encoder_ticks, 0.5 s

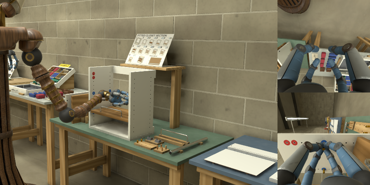R joints 49 25 -53 92 -74 -104 -62, 615 -617 289, -13 -99 0, 70 -10 -71, 5, tips 0 -13 179, 12 0 179, 0 12 179, -13 0 178. L joints 104 83 -65 130 96 -102 -21, 423 552 458, 20 -1 -98, -69 71 -14, 50, tips 0 35 179, 35 0 179, 0 -35 179, -35 0 179. Torso joints 346. Base. Camera -1187 -2014 726, 80 58 -16, 59 -81 2
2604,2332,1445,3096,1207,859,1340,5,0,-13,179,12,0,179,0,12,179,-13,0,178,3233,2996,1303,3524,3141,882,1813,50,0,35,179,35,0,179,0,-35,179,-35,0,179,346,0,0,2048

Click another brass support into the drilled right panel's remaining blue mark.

2615,2330,1448,3095,1208,875,1343,0,0,5,168,-13,-1,162,1,-12,162,9,-1,164,3233,2996,1303,3524,3141,882,1813,50,0,35,179,35,0,178,0,-35,178,-34,0,179,346,0,0,2048
